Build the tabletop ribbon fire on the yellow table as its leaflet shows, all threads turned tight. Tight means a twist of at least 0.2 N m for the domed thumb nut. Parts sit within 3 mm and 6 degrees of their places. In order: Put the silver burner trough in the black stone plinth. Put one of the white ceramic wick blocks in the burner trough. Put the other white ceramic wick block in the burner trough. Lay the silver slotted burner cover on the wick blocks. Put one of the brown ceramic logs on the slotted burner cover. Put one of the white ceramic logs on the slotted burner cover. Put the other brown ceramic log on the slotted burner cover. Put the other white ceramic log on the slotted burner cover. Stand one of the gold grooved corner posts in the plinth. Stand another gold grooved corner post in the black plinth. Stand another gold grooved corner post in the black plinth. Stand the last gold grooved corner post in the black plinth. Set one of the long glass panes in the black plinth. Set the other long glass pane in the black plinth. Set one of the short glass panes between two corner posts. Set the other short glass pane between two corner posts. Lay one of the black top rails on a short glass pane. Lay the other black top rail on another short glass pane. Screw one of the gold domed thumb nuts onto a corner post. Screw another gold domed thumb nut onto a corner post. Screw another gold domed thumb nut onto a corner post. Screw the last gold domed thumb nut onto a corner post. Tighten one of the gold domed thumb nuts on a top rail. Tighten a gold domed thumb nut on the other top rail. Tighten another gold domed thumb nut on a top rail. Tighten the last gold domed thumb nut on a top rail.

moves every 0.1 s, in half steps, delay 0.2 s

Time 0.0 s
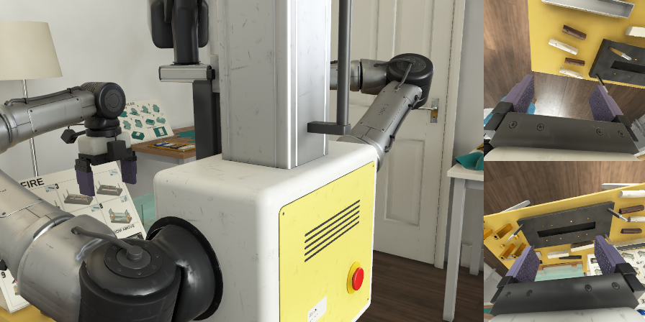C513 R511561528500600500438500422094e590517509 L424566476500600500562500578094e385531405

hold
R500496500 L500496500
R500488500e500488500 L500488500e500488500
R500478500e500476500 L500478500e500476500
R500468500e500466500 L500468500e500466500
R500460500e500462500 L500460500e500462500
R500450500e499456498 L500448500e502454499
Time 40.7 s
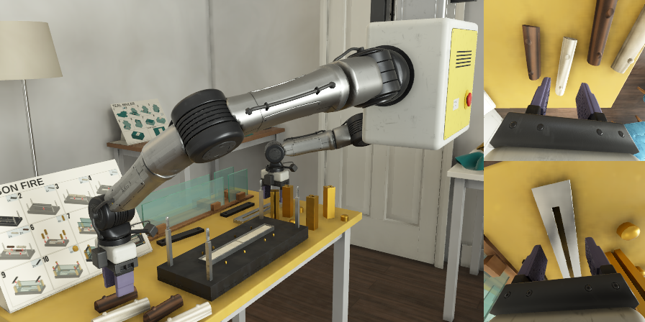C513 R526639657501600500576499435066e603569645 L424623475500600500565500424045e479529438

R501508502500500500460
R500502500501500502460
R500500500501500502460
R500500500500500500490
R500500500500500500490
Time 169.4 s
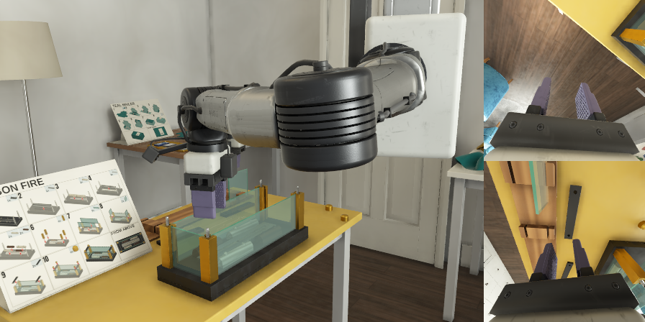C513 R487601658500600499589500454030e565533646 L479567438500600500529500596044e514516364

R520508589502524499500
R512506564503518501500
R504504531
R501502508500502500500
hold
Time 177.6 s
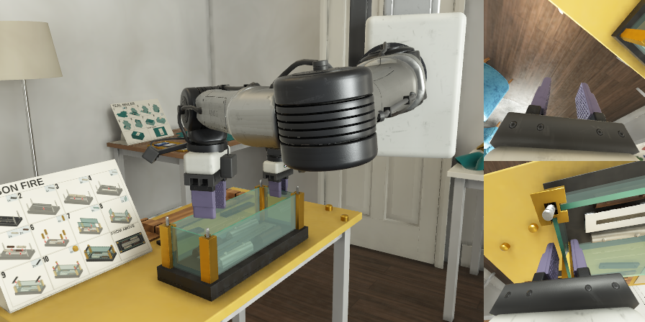C513 R522605589500600499439499421024e576539647 L479567438500600500529500596044e514516364

R464440565500452500500
R456470581500440500500
R452496587500436500500
R450512588501434502500
R452524586501434502500
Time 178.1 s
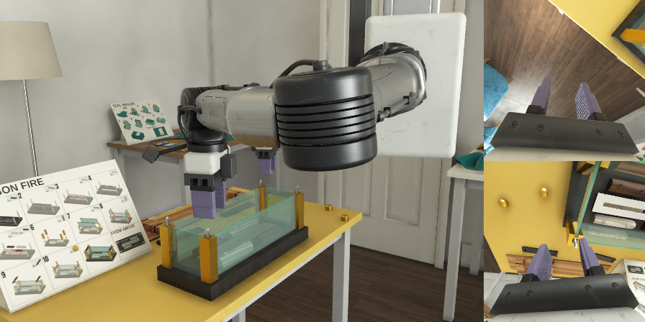C513 R511593610500600499486499401048e580530650 L479567438500600500529500596044e514516364

R452532587502434499500
R450540588502434499500
R450546588501436502500e466508492
R453558585501436502500
R454568582501438502500
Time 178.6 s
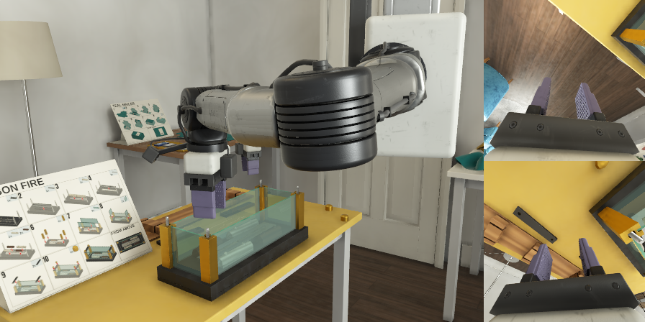C513 R498603633500600499545499411048e575531649 L479567438500600500529500596044e514516364

R462580570503446501500
R469586554503458501500
R482580534502474499500
R493564514500486500500
R499536503
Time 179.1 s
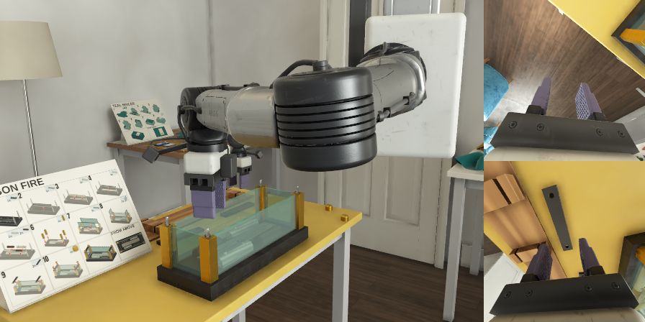C513 R490621648500600500574499433048e564540644 L479567438500600500529500596044e514516364

R500512500
hold
hold
R500526500502500499500
R500550500
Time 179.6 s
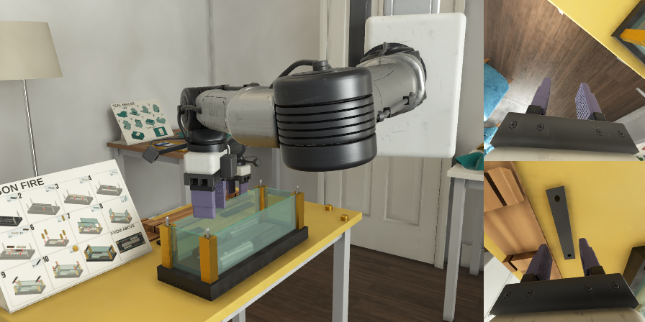C513 R490626649500600500576500435048e563543643 L479567438500600500529500596044e514516364

R499564498
R499562498500500500460
R500544500501500502460e483520485
R500524500501500502460
hold
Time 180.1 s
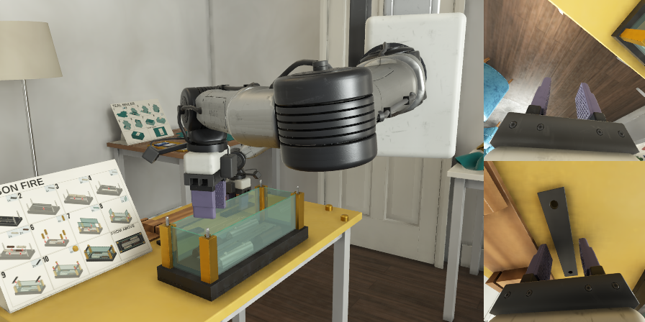C513 R490640648500600500576500435048e558550638 L479567437500600500529500596044e514516364

R500502500500500500460
R500500500500500500467
hold
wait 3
R500474500
R501446497500502500500
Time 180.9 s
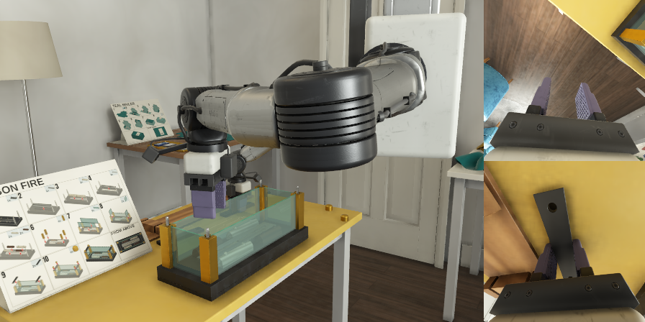C513 R490641649500600500576500435030e558550638 L479567438500600500529500596044e514516364

R505414491500508500500
R510396483499514498500
R518388466499524498500
R525390450500536500500e546444531
R536402435500548500500e543450525
